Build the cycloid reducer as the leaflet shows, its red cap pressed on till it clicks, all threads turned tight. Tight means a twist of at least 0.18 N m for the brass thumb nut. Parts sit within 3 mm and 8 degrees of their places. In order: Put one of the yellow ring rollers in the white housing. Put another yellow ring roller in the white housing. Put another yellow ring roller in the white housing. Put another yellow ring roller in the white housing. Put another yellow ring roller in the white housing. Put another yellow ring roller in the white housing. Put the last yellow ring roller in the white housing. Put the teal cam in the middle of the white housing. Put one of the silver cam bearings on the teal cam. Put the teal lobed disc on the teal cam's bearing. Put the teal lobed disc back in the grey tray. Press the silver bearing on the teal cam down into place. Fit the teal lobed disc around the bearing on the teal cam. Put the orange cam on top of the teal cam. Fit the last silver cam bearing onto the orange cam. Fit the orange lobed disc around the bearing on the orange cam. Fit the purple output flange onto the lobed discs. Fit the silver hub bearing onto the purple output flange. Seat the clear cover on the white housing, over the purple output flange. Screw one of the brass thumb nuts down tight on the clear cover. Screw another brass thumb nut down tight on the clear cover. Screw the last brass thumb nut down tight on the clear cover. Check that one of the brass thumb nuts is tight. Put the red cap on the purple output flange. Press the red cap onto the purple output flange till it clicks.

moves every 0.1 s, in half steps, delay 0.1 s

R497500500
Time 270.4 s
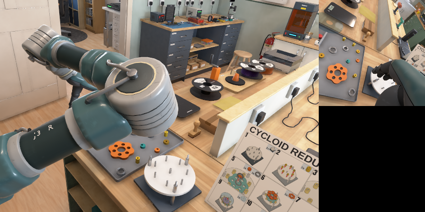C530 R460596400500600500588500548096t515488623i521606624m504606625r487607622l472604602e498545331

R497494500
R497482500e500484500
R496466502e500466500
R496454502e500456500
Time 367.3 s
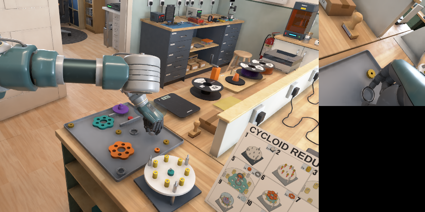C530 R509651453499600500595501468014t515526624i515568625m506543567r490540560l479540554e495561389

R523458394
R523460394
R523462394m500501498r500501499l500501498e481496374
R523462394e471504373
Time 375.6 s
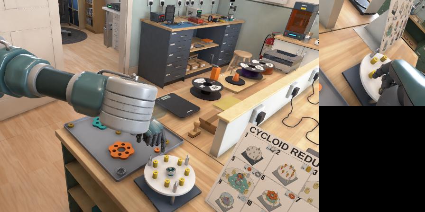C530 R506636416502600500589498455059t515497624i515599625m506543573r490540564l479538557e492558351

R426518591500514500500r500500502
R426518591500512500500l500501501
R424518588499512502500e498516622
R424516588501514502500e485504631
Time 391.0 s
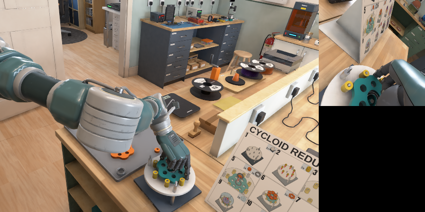C530 R528641392500600500578500438061t515495625i515597626m506545563r490543556l478542551e485559335

R497502495t501532501
R497500497
R497498497
R497498497
R497498497
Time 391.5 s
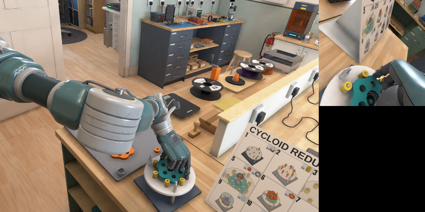C530 R528641392500600500578500438061t516495625i515596626m506545563r490543556l478542551e485559335

hold
hold
Rt500516502i500487502
Rt499500500i500499500
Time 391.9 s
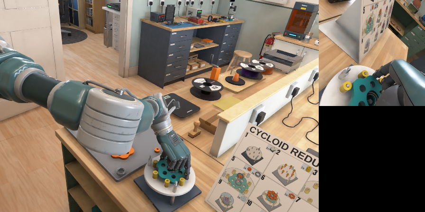C530 R528640392500600500578500438061t516495625i515596626m506545563r490543556l478542551e485559334

Rt500499500i500501500
Rt500499500i500501500
Rt500499500i500502500
Rt499499500i500502499
Rt499497499i500505498m500499504r500498503l500499503
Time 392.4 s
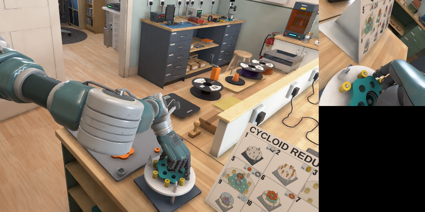C530 R528640391500600500578500438066t516491624i515598626m506545563r490543556l478542551e484559334

Rt499497499i500506498m500499506r500499503
Ri500508497m500500506r500498506l501498506
Rt499499500i500507498m500500506l501499504
Rm500500505l500500503
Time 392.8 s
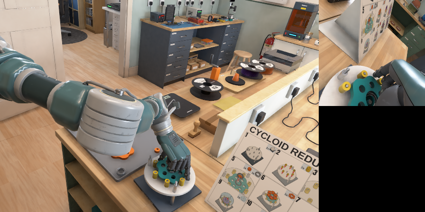C530 R528641391500600500578500438070t515487623i515600625m506544568r490542560l478540554e484559334

Rt500501500m500499504r500500502l500500502
Rr500500502
Rm500500501r500500502
R498498501502502501500m500500501r500500502l501500501
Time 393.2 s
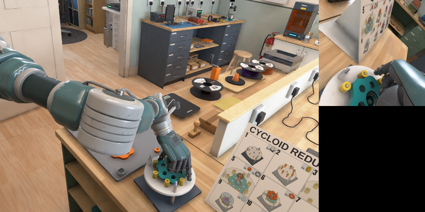C530 R528641391500600500578500438071t515488623i515605624m506543573r490541564l478540558e484559334

R498496501505502504500
R498496501508500507500
R498498499510500507500r500499501l500499501
R498498499508500507500
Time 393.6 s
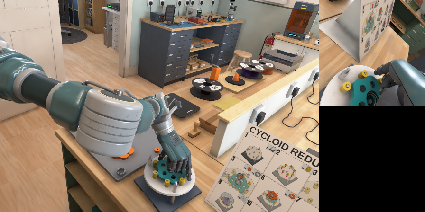C530 R528640392497600503578504437071t515488623i515605624m506543574r490541565l479540559e484559333

R498498501505500504500
hold
hold
hold
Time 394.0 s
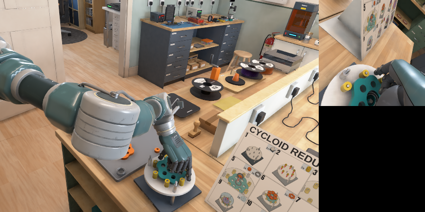C530 R528640392494600507577509437071t515488623i515605624m506543574r490540566l478539560e483559332

hold
hold
R496500499
hold
hold
R496498499
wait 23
R497498497508500500500t500504501i500499500
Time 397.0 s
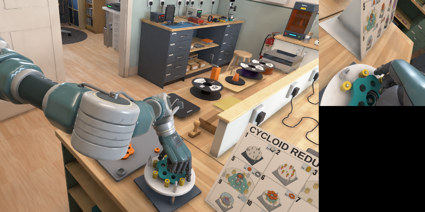C530 R528640392494600507577509437071t515488623i515605624m506543574r490540566l478539560e483559332

R497498497516500501500t500511502i500495502
R497498497515500500500
Rt500508501i500491501
Rt499500500i500494500
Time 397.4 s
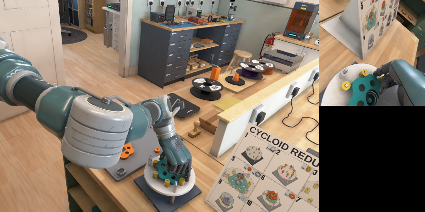C530 R528640391493599515577514438062t515495624i515602625m506543574r490540566l478539560e480560328

Rt500505501i500497501
R498498499t500514502i500491503m500500498r500501498l501501498
Rt501523502i500483503m500500497r500500497
Rt501524502i500479503m500500497l501501497
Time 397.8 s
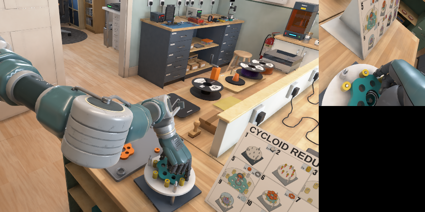C530 R528640392494599515577515438060t515496624i515599626m506543573r490540565l479539559e480560328

Rt501523501m500500497r500500497
Rm500500497r500500497l501500498
Rm500500497r500500497l500500498
Rm500500497r500500497l500500498
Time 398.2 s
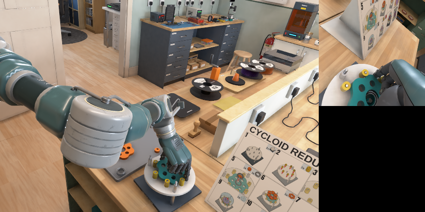C530 R528640392493599515577515438059t515497625i514598626m506543569r490540562l479540556e480560328

R496498501493502496500
R495498503483504493500m500500497r500501497l500501498
R495498503479504492500
R495498503480502490500i501480503m500500497r500501498l500501498
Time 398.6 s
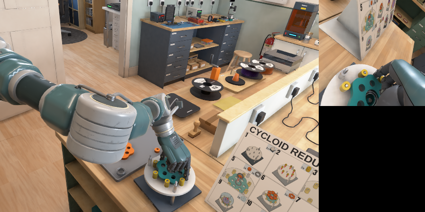C530 R528640392497600508577508436059t515497625i514598626m506543566r490541559l478541553e482559330

R495498503480502490500
R498498501482502491500
R498498499489500495500t500522501m500501499r500501499l500501499
R499496498
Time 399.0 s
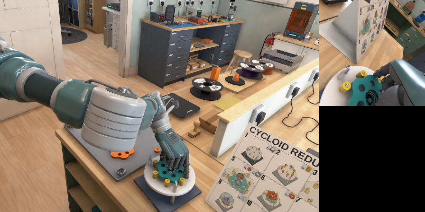C530 R528640392503600496576495435059t515497624i515598626m506543564r490541557l478541552e486559337

R499496498498500499500
Ri501481502m500501499r499501499
hold
R498498499
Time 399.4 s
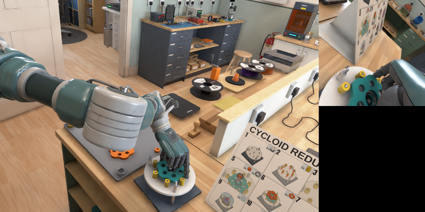C530 R528639392503600494576494435060t515496624i515598626m506545563r490542556l478542551e486559337

hold
hold
R498494501498500501500t500531500i501474502
R497492503494500505500t500533500i501472502
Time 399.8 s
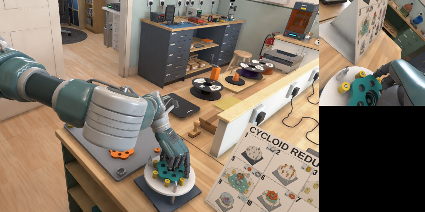C530 R528639391503600494576494435060t515496624i515598626m506545562r489543556l478542551e486559337

R497488503i501471502
R498484501
R496478499500500500500
R496474499
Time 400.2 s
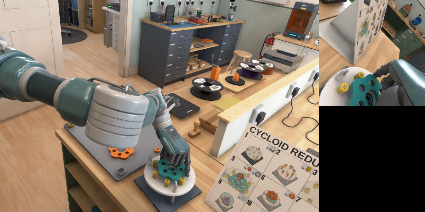C530 R528637392501600492576494435059t514498625i515598626m506545562r489543556l478542551e487559338

R498478501
R498482501
R498490501
hold
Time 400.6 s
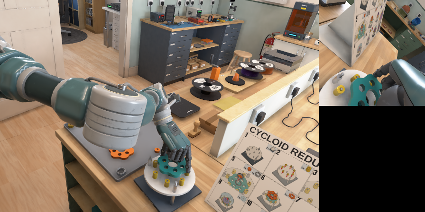C530 R528633392501600492576494435059t514498625i515599626m506545562r489543556l478542551e486558337

hold
Rt503531500r500501500
hold
R498498501
hold
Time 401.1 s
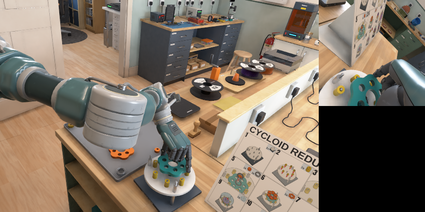C530 R528633392501600491576494435059t515498625i515599626m506545562r490543556l478542551e486558337

hold
hold
R495478511
R490464526500498500500
R485472558502496501500
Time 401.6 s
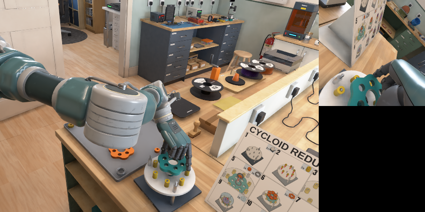C530 R528630393501600492576494435059t515498625i515599626m506545562r490543556l478542551e486558337

R480496584501496502500e530488569
R477514600501494502500e534490591
R477524602502494501500
R477528602502494501500
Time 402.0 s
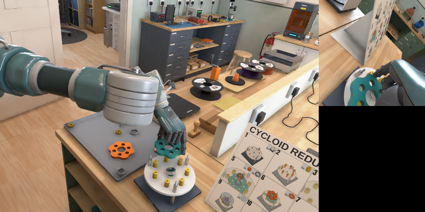C530 R524631411500600492579495438059t515498625i515599626m506545562r490543556l478542551e491555350

R475526599501494502500
R475526601501494502500
R475528601504494501500
R475528601504494501500
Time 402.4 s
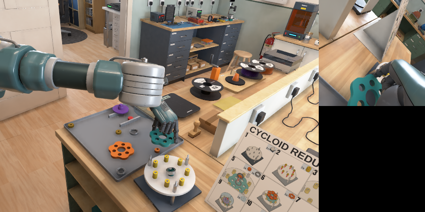C530 R519637432498600493581497441059t515498625i515599626m506545562r490543556l478542551e495557370

R475526599504494501500
R475526599501494502500
R476530597502494501500
R478542589502494501500
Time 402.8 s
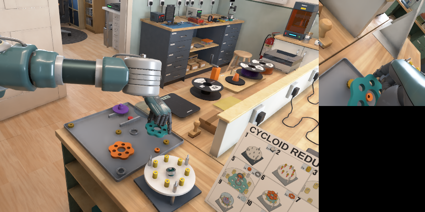C530 R514643452497600495583500445059t515498625i515599626m506545562r490543556l478542551e494562390

R481554574502494501500
R487556546
R493550523
R496532505
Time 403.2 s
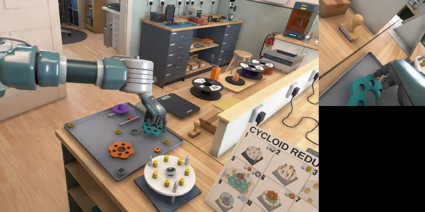C530 R511654466496600495585500447059t515498625i515599626m506545562r490543556l478542551e490569405

hold
hold
hold
hold
hold
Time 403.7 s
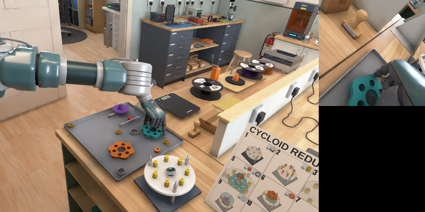C530 R511657466497600496585500447059t515498625i515599626m506545562r490543556l478542551e489572407

R498504499
R500510500
R498512499
R498510501
R496506499
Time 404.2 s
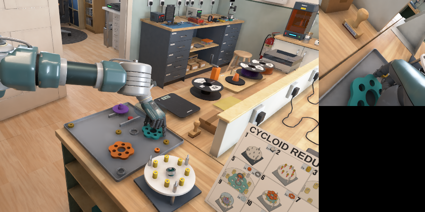C530 R512658466497600496585500447059t515498625i515599626m506545562r490543556l478542551e489573407

R496504499
hold
hold
Rt501531500
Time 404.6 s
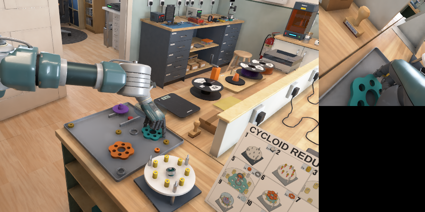C530 R511660466497600496585500447059t515498625i515599626m506545562r490543556l478542551e488573407

hold
Rt500524501i501477503
Rt500508501i500492502
Rt500499500i500499500
Rt500498500i500501500
R498498499t500499500
Rt500499500i500503499
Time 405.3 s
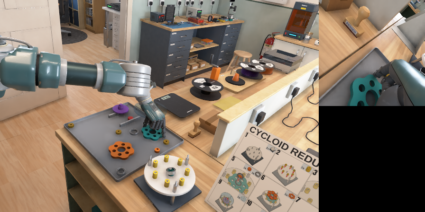C530 R511660466497600496585500447062t515495624i515599626m506545562r490543556l478542551e488573407

Ri500503499
Ri500503499
hold
Ri500502500
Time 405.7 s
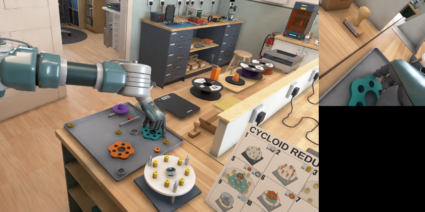C530 R511660466497600496585500447064t515493624i515601625m506545562r490543556l478542551e488573407

Ri500501500
hold
Ri500499500
hold
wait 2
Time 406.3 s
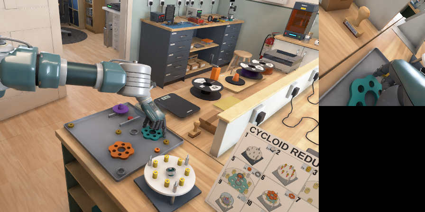C530 R511660466497600496585500447064t515493624i515600625m506545562r490543556l478542551e488573407

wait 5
R498496501
R498494501
R496484501m500500501
R496476499t500498500i500501500m500499505r500500503l500500503
R498480499i500502500m500499506r500498506l501498505
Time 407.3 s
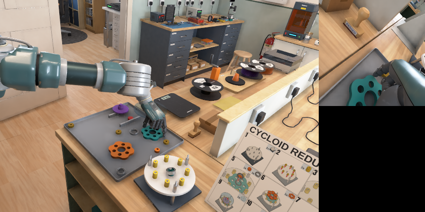C530 R511659466497600496585500447064t515493624i515601625m506545562r490543556l478542551e489573407

R498490499499500502500t500498500m500500506r501496505l501497506
Rt500499500m500500506r500498505l500499503
Rm500500505r500501503l500500502
R497496497t500503500i500498500m500499504r500500504l501499503
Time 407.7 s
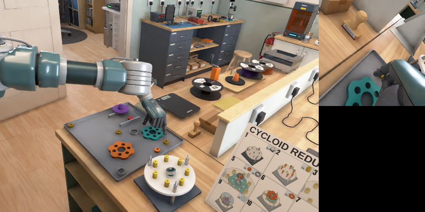C530 R512656466496600495585501447067t515491624i515602625m506544570r490540562l478540557e489571406

R496476491t500509500i500492500
R500454479502500501500t500513500i500490500
R504446449505504504500t500512500i500492499m500500501
R508450417508506509500t500512500i500491499e528460404
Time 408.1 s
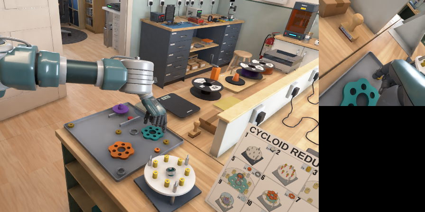C530 R512652464496600496585501447054t515500624i515593626m506543574r490540566l479539560e491568403

R511456397509506511500t500513500i500488500
R512462393509506511500t500501500i500492500
R511468391507506510500t500507500i500493500m500500499r500500499l500501499
R511466393508506509500t500500499i500498500m499500500r500501500l500501500
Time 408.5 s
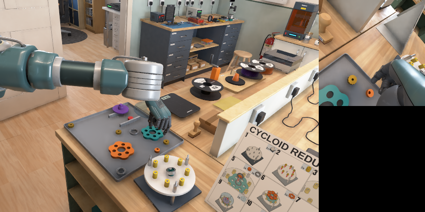C530 R514642445489599503582510444034t515513624i515581625m506543574r490540566l479539560e495561381

R513466391510506509500t500503500i500497500m499500500
R513466391510508509500i500498500m500500501
R514468389509508511500t501512499i501487498m501500498r500500498l500500499
R513466391510506509500t500501500i500499500m501500500r500499500l500499500
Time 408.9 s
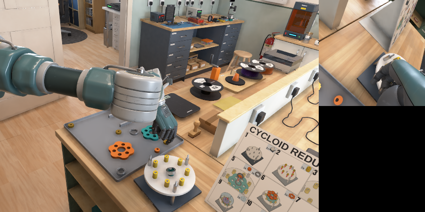C530 R517636423483598510579519441031t515514624i515578625m506543574r490541566l479540560e493558354

R512470393508506509500t500507499i500495499r500499500
R511476397508506509500t499496501i499506501
R509496419507504506500
R506514445505504504500i500504501
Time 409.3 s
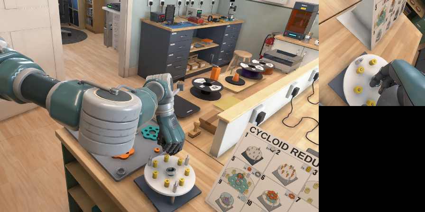C530 R521629401478596517575528440023t515520624i515572625m507543574r490540566l478539560e483558332

R501516475501502502500t500499500
R498506491
hold
hold
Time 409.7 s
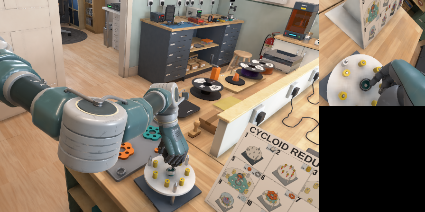C530 R522632394476595520573531439028t515517625i515577626m507543574r490540566l478539560e479559326

hold
R498508499
R499518498
R499522498
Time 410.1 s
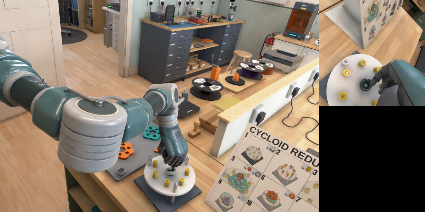C530 R522633393476595520573531439028t515517625i515577626m507543574r490540566l478539560e479559326

R498516499
R498510501
R498504501
R499502498
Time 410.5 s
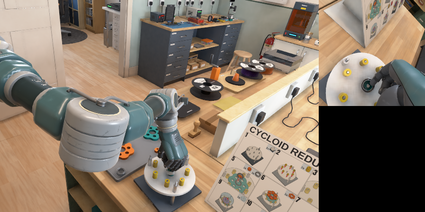C530 R522636393476595520573531439028t515517625i515576626m507543574r490540566l478539560e479560326

R501500496
R502498494
R502498494i500502500
R502498494
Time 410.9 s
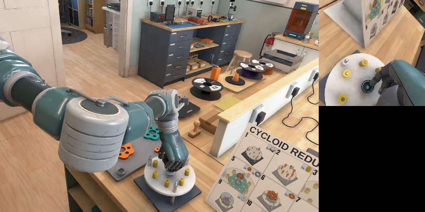C530 R522636393476595520573531439027t515517625i515575625m507543574r490540566l478539560e479560326

R501500496i499504500
R499502498
Ri499505500
R496498499
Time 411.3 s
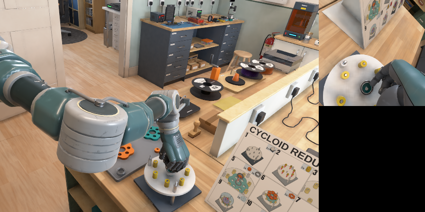C530 R523636392476595520573531439027t515517625i515575625m507543574r490540566l478539560e479560326

R496490499i499505500
R496480501i500505500
R494474505i500501500
R494480505i500498500
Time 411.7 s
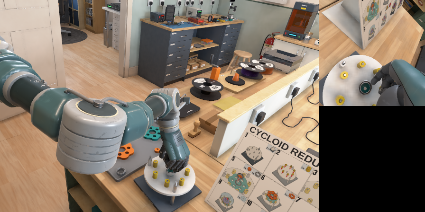C530 R523634392476595520573531439029t515517625i514580625m507543574r490540566l478539560e479560325

Ri500497500
hold
R498498499
hold
R499506502
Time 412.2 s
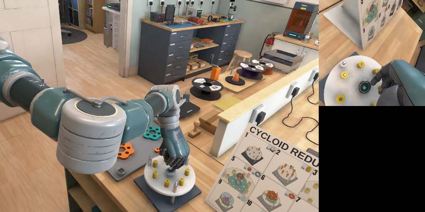C530 R523632392476595520573531439028t515517625i515577625m507543574r490540566l478539560e479560325

R502512507
R500516506
R499514504
R498510499
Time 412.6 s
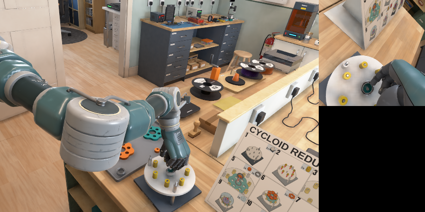C530 R523635393476595520573531439028t515517625i515577625m507543574r490540566l478539560e480560327

R499506498
R499504498
R499504498
R498506499
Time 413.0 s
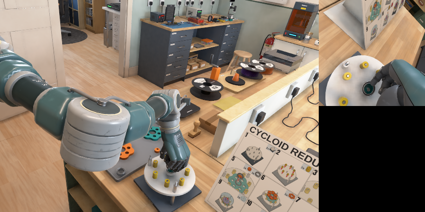C530 R524636393476595520573531439028t515517625i515576625m507543574r490540566l478539560e480560327

hold
R496504499
Ri500502501
hold
